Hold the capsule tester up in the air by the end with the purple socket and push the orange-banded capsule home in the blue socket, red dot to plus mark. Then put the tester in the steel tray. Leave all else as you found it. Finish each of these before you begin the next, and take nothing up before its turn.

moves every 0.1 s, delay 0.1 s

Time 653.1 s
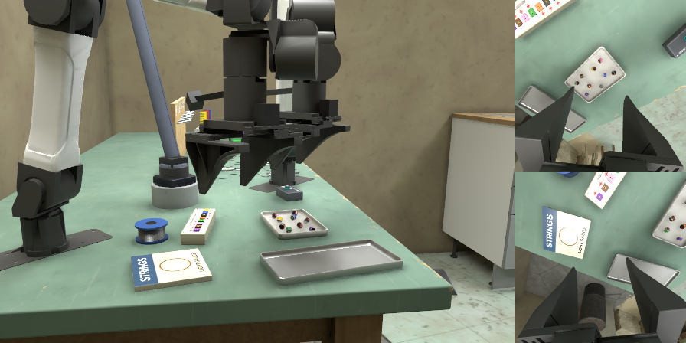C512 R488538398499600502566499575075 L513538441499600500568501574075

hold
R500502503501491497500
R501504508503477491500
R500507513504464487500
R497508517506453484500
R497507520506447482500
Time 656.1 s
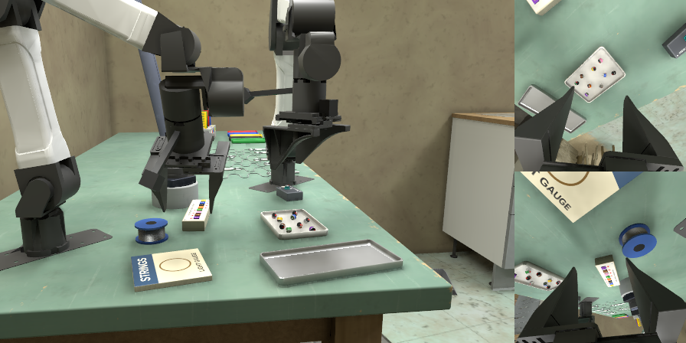C512 R472552419500589546400500500068 L513538441499600500568501574075

R501529555507492498500
R499532552506493499497
R499533539503495500500
R498530526501498501500
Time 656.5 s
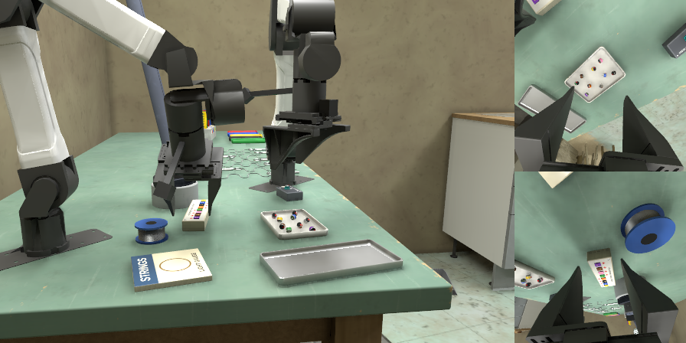C512 R471559432497587549400501491060 L513538441499600500568501574075

R500522515500500500500
hold
hold
hold
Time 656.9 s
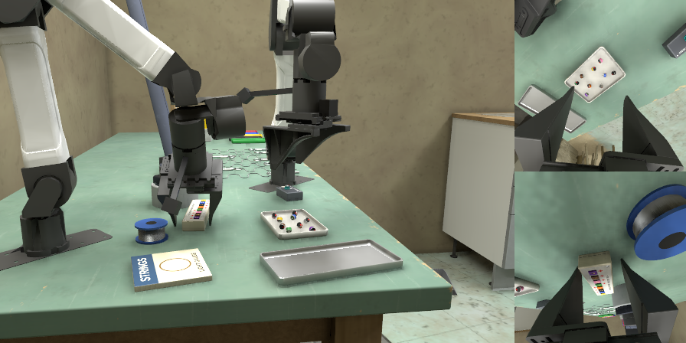C512 R471564437496587549401501489060 L513538441499600500568501574075

R507502504500502499500
R512499506500503498500
R513498507501503497500
hold
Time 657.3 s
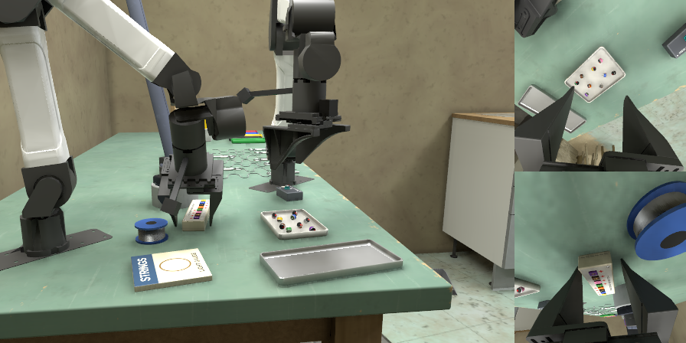C512 R471564437496587549400500491060 L513538441499600500568501574075

R513498506
R513498506501501496497
hold
hold
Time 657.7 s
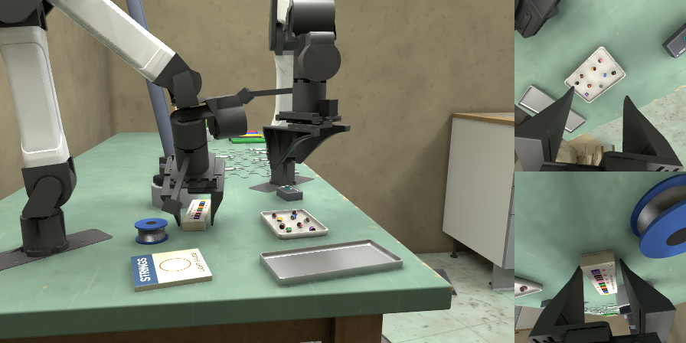C512 R472564438497587550400501493057 L513538441499600500568501574075

R509498504500501498460
R509498504500500498460
R508498503500500498460
hold
hold
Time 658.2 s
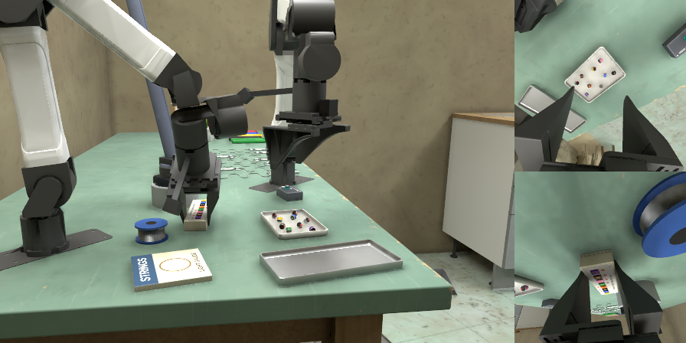C512 R472564438498587550400502493040 L513538441499600500568501574075

hold
R503485499500502500500 L500503494499512500491
R501472493500504501500 L501506488498525499481
R501455484501509501500 L503509484498535499500
R504441473502514499500 L504512480497543498493
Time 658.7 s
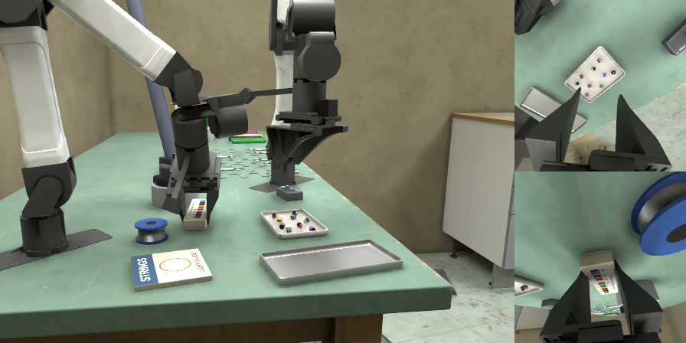C512 R472560436498587549400500495040 L513538439499600500577501564049

R507442456503521497500 L505514480497546498500
R508453442503527497500 L506514481497548498494
R504468430503532498500 L506513482497548498500
R502479423504535500500 L507513481497548498495
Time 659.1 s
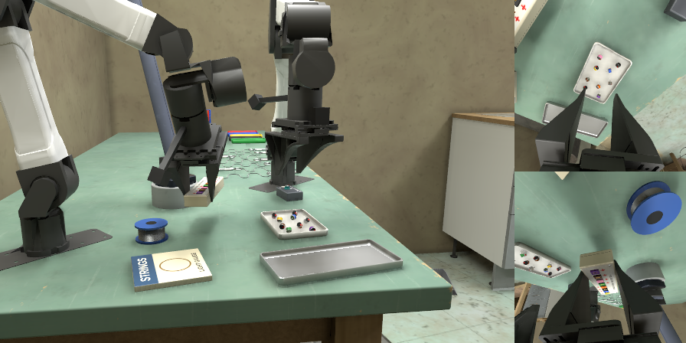C512 R476548423513586549402505517040 L514541437499600499593501537043

R503485422505538502500 L506513480497548498500
R508486421505540501500 L506513480497548498494
R515484419505540498500 L506513479497549498500
R520483419504538496500 L506514478497549498494
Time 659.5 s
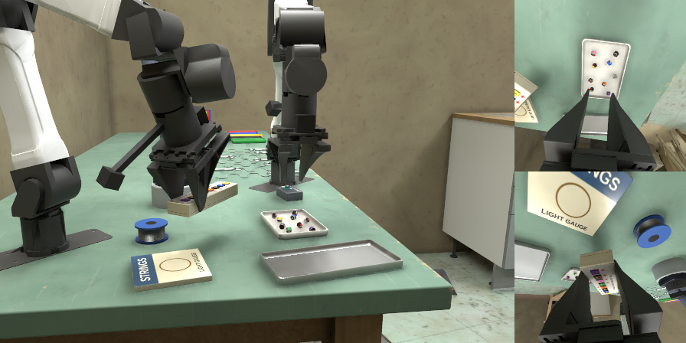C512 R476546400528586542414502552040 L515544433499600498600501501032

R519485428503533495500 L506518481498549498500
R516486442502526495500 L506523483500548498493
R514488462502518495500 L504526485501544499500
L502528487501538500500
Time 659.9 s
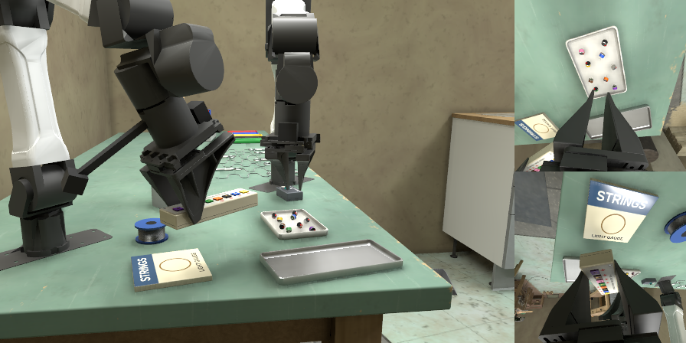C512 R479544381540586533433503574040 L516548429499600497592500460019

L501525491502529501500
hold
L499515497
hold
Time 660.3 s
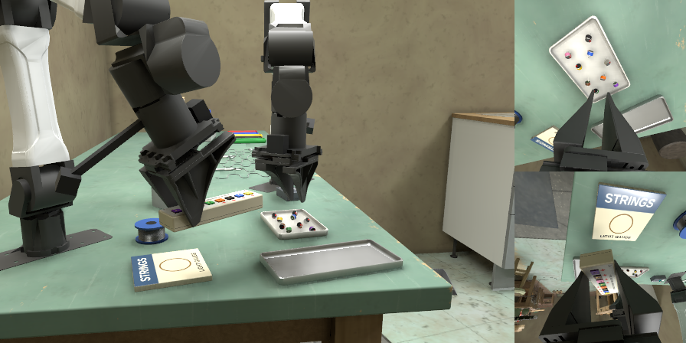C512 R479543380541585532435502576040 L517551428499600498584500446019

R509493497501501496500 L497511499501506501500
L497518498501509501500
L497527498501512502500
L497533500501513502500
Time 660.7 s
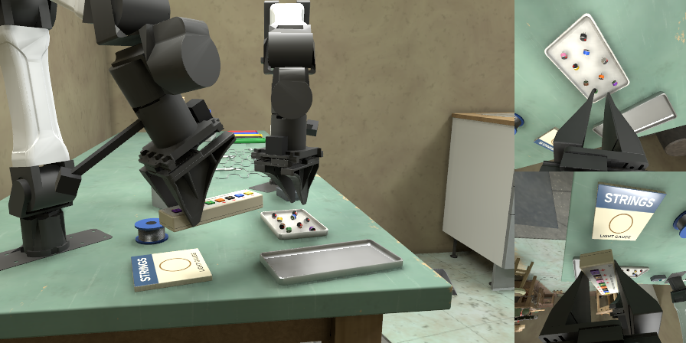C512 R479543380541585533435502576040 L518553427498600498581500441019

L497535501502511502500
L496531501
L496523499
hold
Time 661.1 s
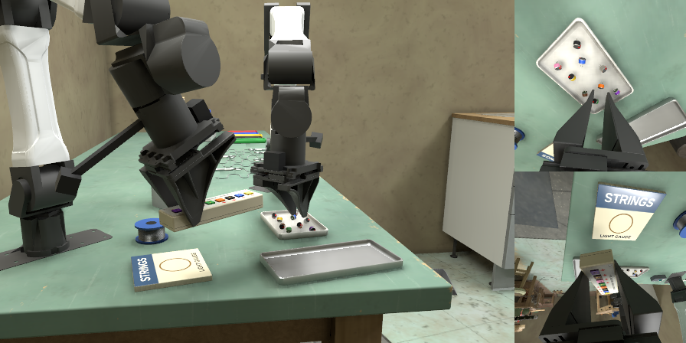C512 R479543380541585532435502576040 L518559428498600499577501436019

hold
L496514498502500501500
L497518499503497501500
L497519500
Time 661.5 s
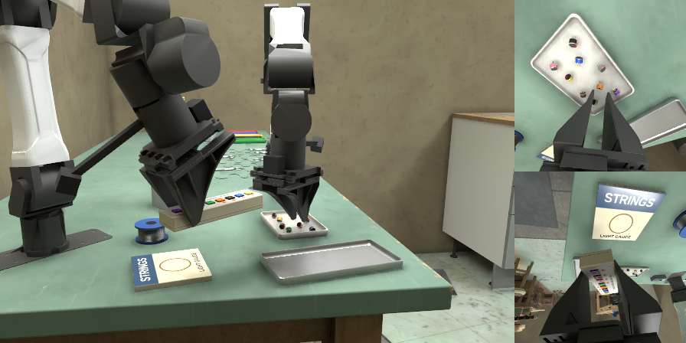C512 R479543380541585532435502576040 L518560427498600498577501436019

hold
L498512499502498501500
hold
hold
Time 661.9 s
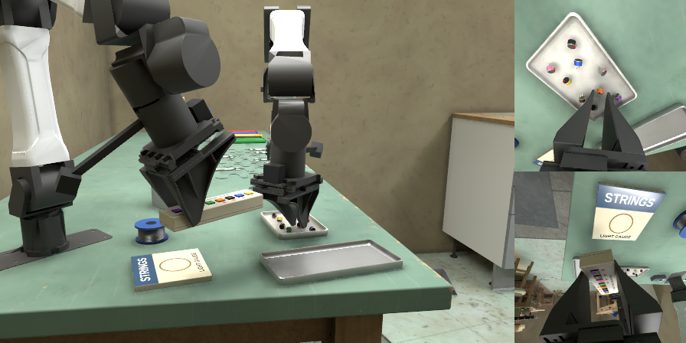C512 R479543380541585532435502576040 L518562427498600500578502437019

L497504503502498501500
L497502505503497500500
hold
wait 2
L498502504502499501500
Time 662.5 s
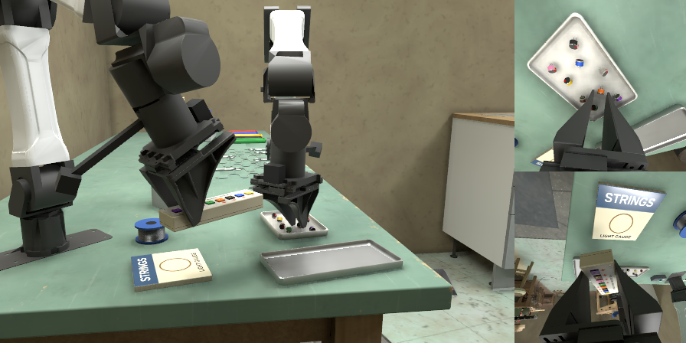C512 R479543380541585532435502576040 L518562428498600501579502438019

L498502503
hold
R509494497 L498502503502500501497
hold
L498502503502500501496
hold
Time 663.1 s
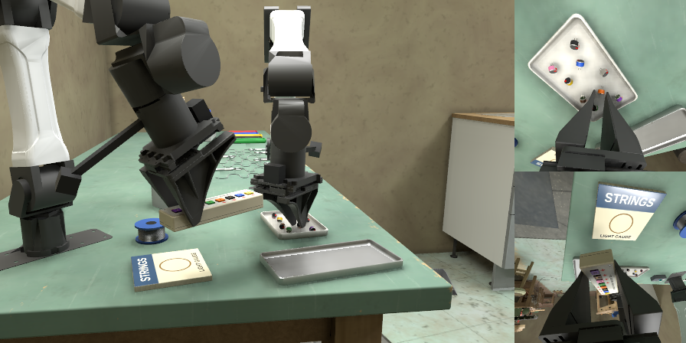C512 R479543380541585532435502576040 L518562428498600501579502438015

L498502502502500501497
hold
L498502502502500501497
hold
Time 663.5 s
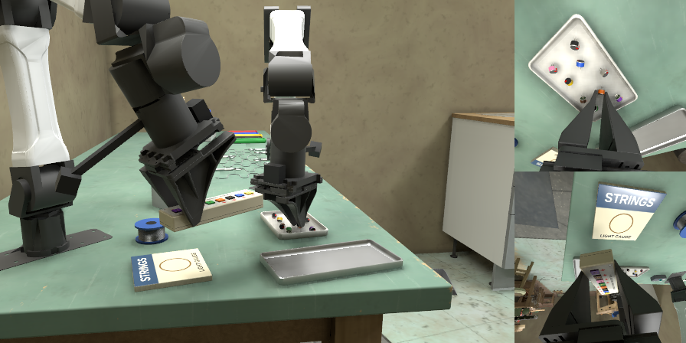C512 R479543380541585532435502576040 L518562428498600501579502438009

hold
hold
hold
hold
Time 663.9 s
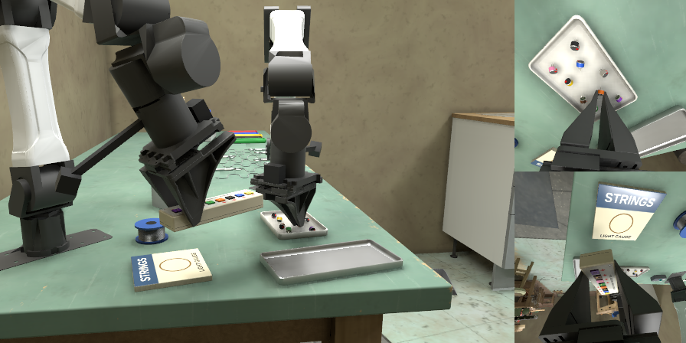C512 R479543380541585532435502576040 L518562428498600502579503438009

L497486503501500501497
L497469504
L495453503500501502500
L493440498498503505500
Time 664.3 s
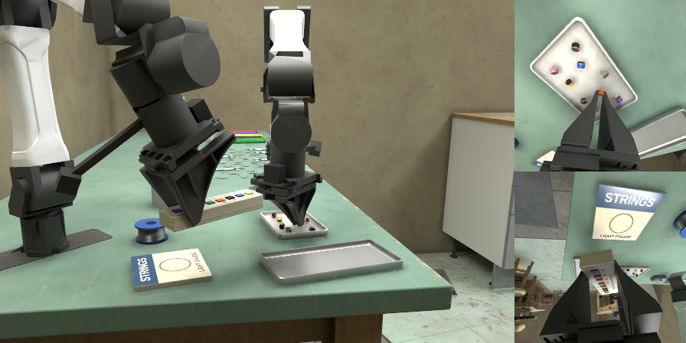C512 R479543380541585532435502576040 L518561429498600503579504438009

L491436490493503508500
L488439482488504512500
L485450473483506515500
L482463465480507516500
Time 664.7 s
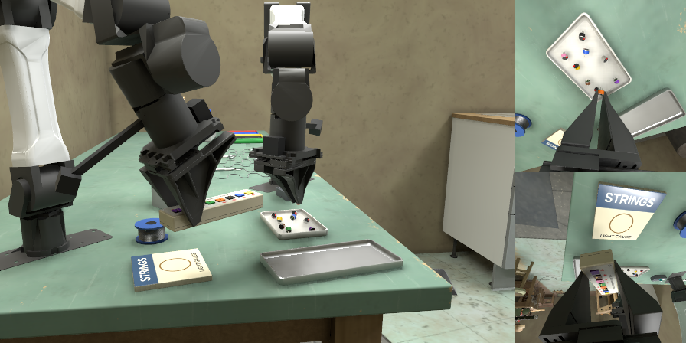C512 R479543380541585532435502576040 L516548425494600497578503437009

L480472461479507518500
L480477459479508518500
L480477456477508518500
L480474456476508518500
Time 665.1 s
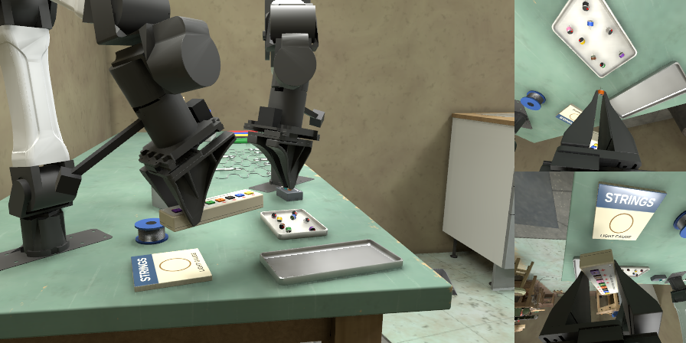C512 R479543380541585532435502576040 L511542417479597484574505433009

L480472457476509518500
L480469459476509517500
L481465460475510517500
L481461461475511516500
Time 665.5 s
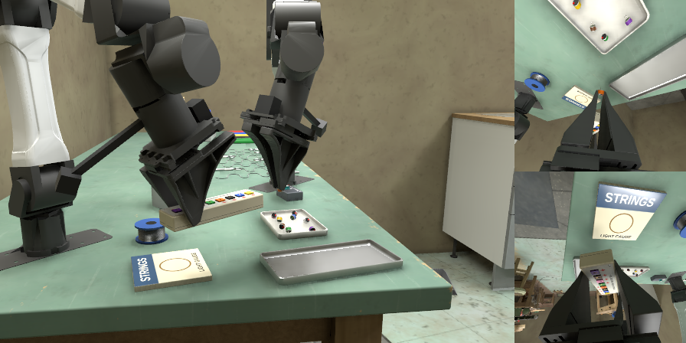C512 R479543380541585532435502576040 L507540409466590473569505428009

L482457462474511516500
L482455463474511515500
L482453463473511515500
L482455464474511514500
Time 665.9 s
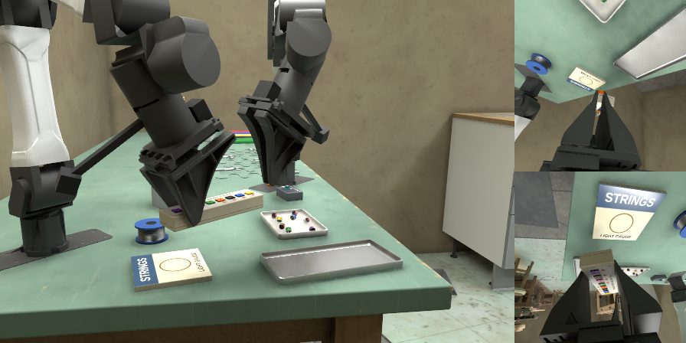C512 R479543380541585532435502576040 L503536403455582465564502423009

L476465463478510514500
L472476462482508513500
L472486462
L474496465
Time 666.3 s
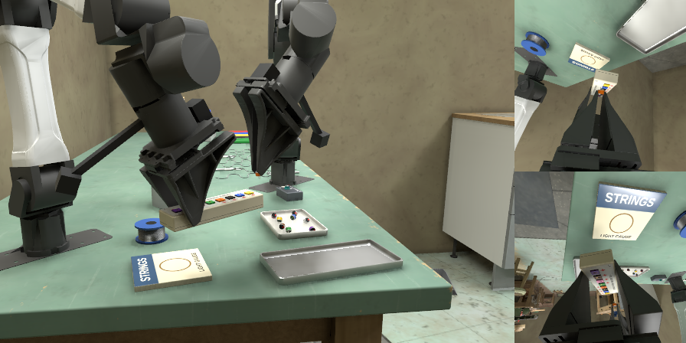C512 R479543380541585532435502576040 L499529396444571457559497419009

L480505471
L483509481498502503500
hold
hold
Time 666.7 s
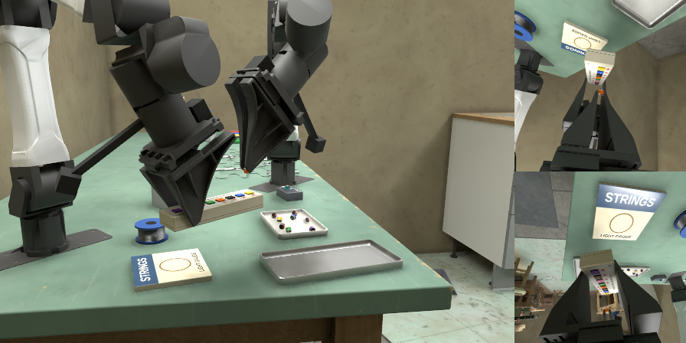C512 R479543380541585532435502576040 L494530389441567455557495418009

L491504495500504502500
L489510498501507502500
L488518499503508502500
L488525502
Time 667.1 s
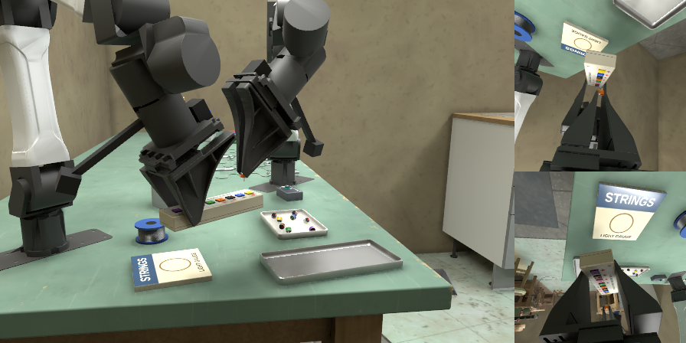C512 R479543380541585532435502576040 L494530388440566455556494417009

L489525504505507501500
hold
hold
hold
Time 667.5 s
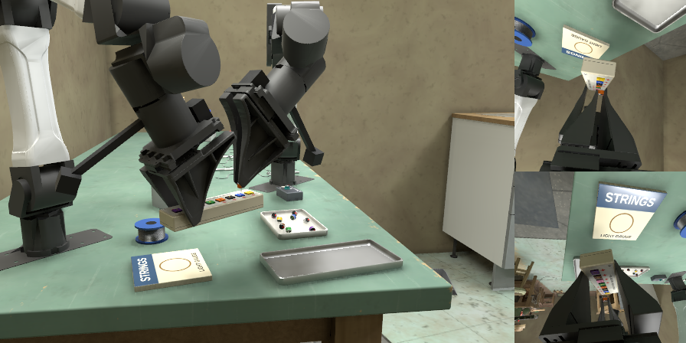C512 R479543380541585532435502576040 L493534388438567458553496415009

R507495498 L494507505
R505495499 L495504507
R505495499500501497500 L496503506502503502500
hold
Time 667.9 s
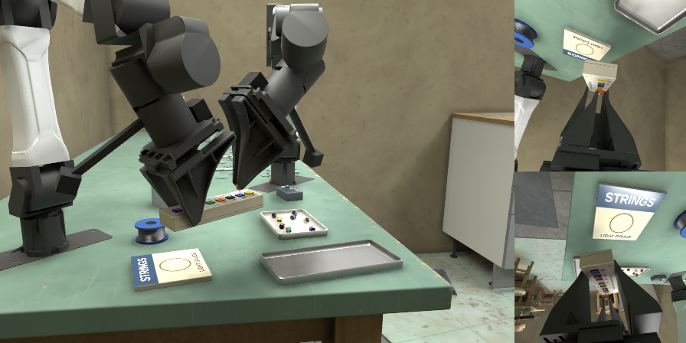C512 R479543380541585532435502576040 L493534389438567459552496415009

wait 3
R504495499 L498503503501501500500
L500504502501500499500
R504495499501500497500 L500504501
hold
hold
L501504501501500498500
L502504501
R504495500
hold
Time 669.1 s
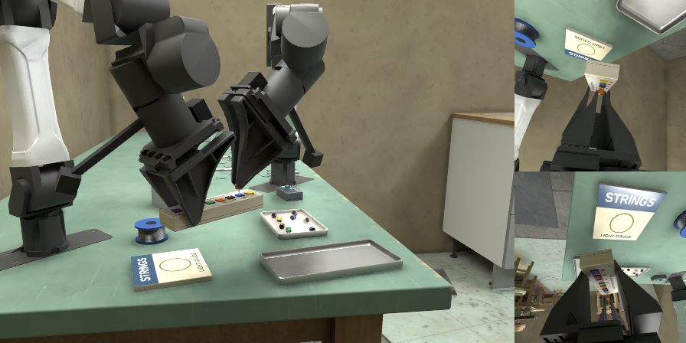C512 R479543380541585532435502576040 L493534389438567459552496415009

L501504501
hold
hold
L503502500500500498500
R503496501 L504500498499500497500
hold
L504500498
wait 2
L502506499501500499500
R504495501 L502512500503500499500
R506493501501500496500 L502517501505500499500
R508491501501499494500 L503524504507499498500
R512487501501499492500 L504532508510499497500
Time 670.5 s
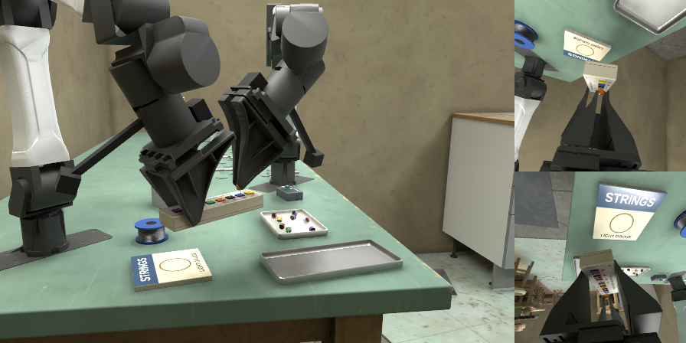C512 R479543380541585532435502576040 L493534389438567459552496415009

R515484501501499490500 L506539512513498496500
R516483501501499489500 L506540512514498496500
hold
hold
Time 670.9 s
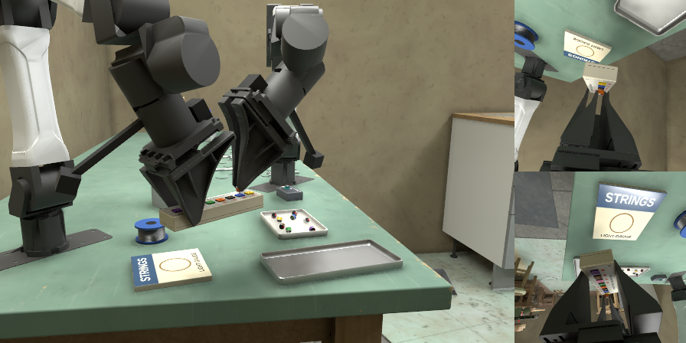C512 R479543380541585532435502576040 L493536389438568460552497415009

hold
R518481501501499488500 L504533515
R520480500501499487500 L502528518512497496500
L502527518512496496500
R520479499
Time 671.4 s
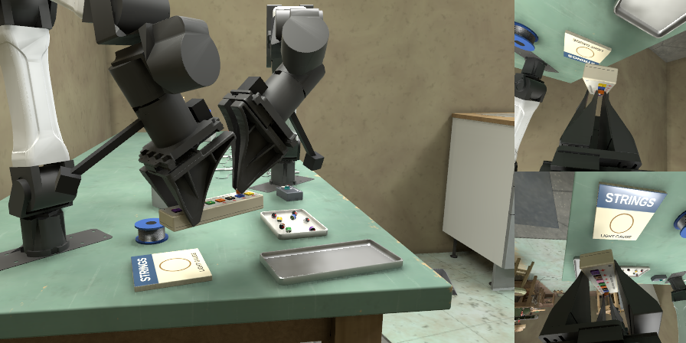C512 R479543380541585532435502576040 L493536389438568460552497415009

L503528517512495496500
hold
L503526517
hold
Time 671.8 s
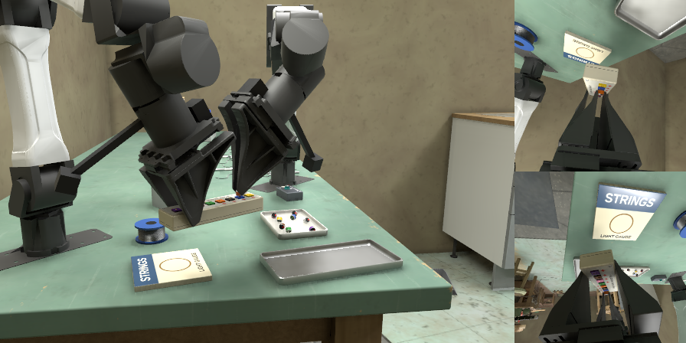C512 R479543380541585532435502576040 L493537389439568459553498415009

hold
R521479501501498486500 L506528517512497497500
R521477502 L509531517512497499500
R523475503502498484500 L511535518513497499500
R525473503502498483500 L511539519514496499500
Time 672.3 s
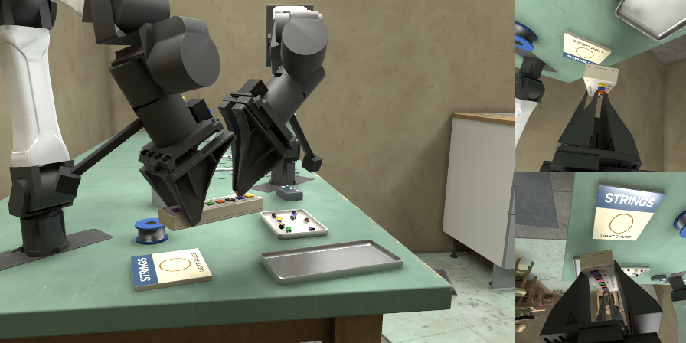C512 R479543380541585533435502576040 L493537389438567459554498416009

R526473503 L509539520514497500500
hold
L509536519513497499500
hold
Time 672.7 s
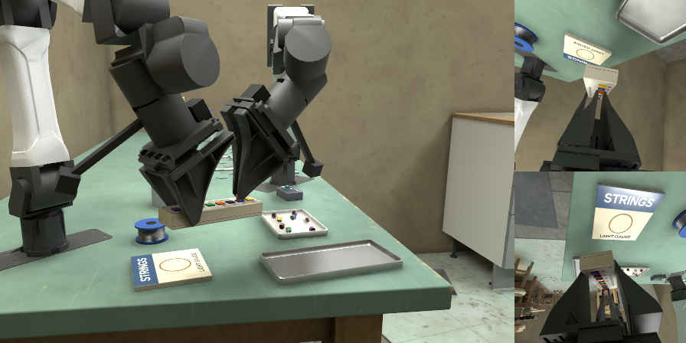C512 R479543380541585533435502576040 L493539389437566459554499416009

hold
hold
R519480502501498487500 L507518514508497499500
R512487502501499492500 L506504508503498501500
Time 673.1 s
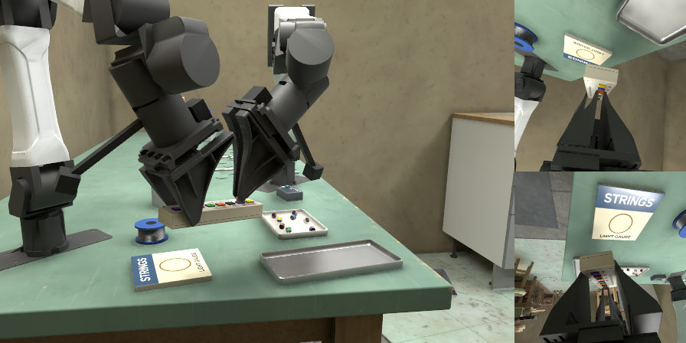C512 R479543380541585533435502576040 L493539389436565459553499415009

R505494501501500496500 L504489502498499502500
R498499500500500500500 L503477497493499504500
R497500500500501501500 L503475496492499504500
R498499500500500500500 L502478497
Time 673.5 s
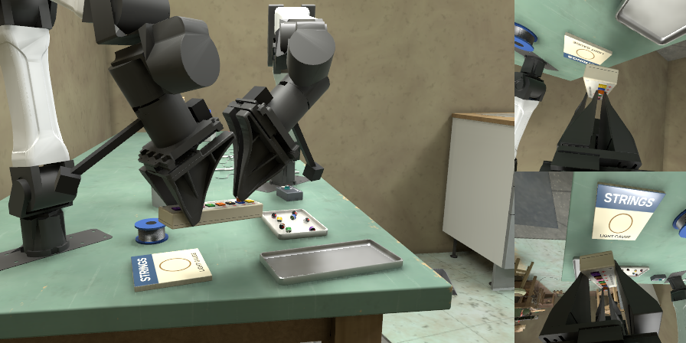C512 R479543380541585533435502576040 L493538389435564458553499416009

R505493501501500496500 L503491501497499503500
R512486502501499492500 L505505506501498501500
R517482503501498489500 L506515510504497501500
R520479503502498487500 L507521512506497500500
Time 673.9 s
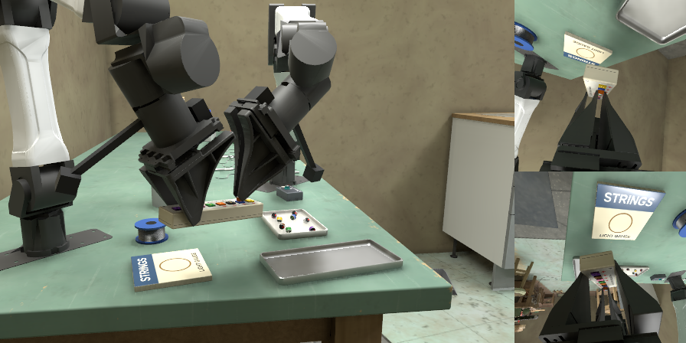C512 R479543380541585533435502576040 L493538389434562457553498415009

R520479503 L507522512507497500500
R519480503 L507520511507497500500
R513485502501499491500 L506508507503498501500
R508491501501500495500 L504497503499498502500
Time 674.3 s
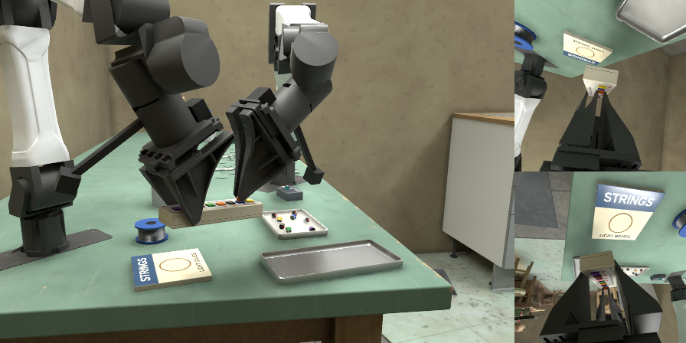C512 R479543380541585533435502576040 L493538389433560456553498415009

R507492500 L504494503498498502500
hold
L504494503
R507492501
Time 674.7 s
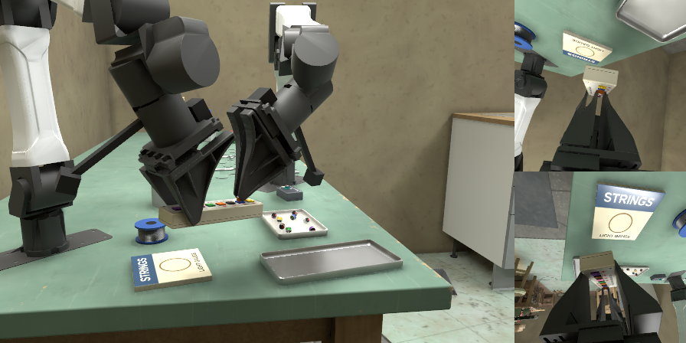C512 R479543380541585533435502576040 L494538389433559455554497416009

L504495503500499501512
hold
hold
L503495503
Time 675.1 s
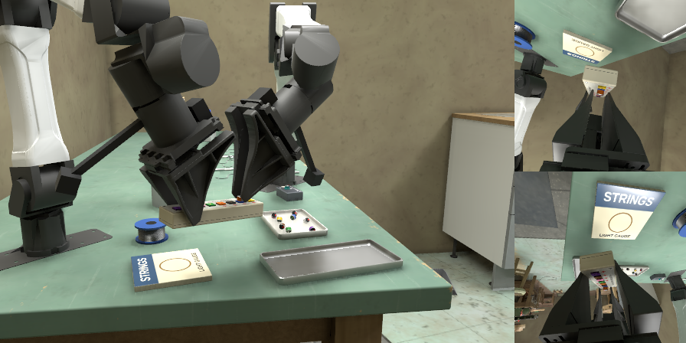C512 R479543380541585533435501576040 L494538389433559455554497416021

R506492500500500496500 L503493503499499501500
L505484505498501501500
L508475510497502501500
L515476526498503501503
L521477545500503501500
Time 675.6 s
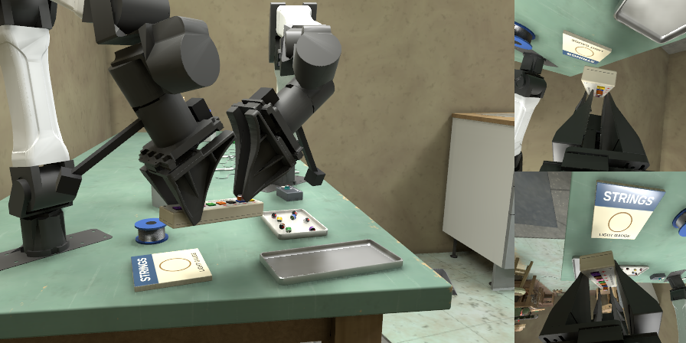C512 R479543381541585533435501576040 L495537390433559455554497416023

L526477560500503501500
L528481571
L528485572
L527487567
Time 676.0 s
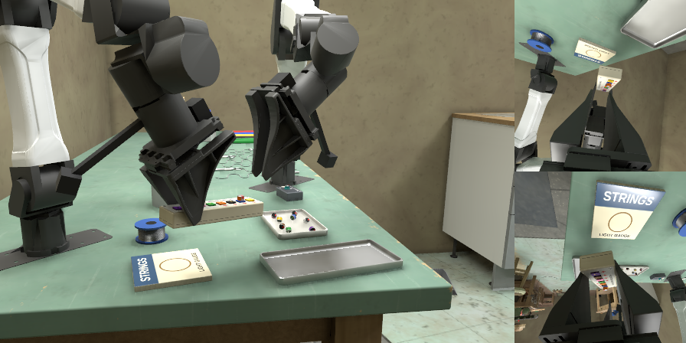C512 R479543380541585533435501576040 L504532406433560455554497416024

L523489557500502502500
L517490546
L510492532500502502500
hold
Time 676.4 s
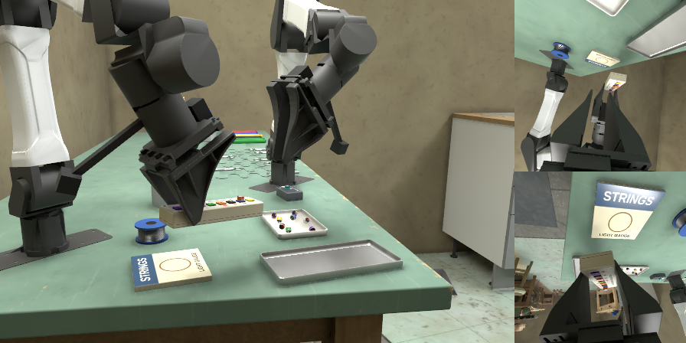C512 R479543381541585533435501576040 L510530417434560455554497416024

L499496514
hold
R508493500
R517496499500504496500
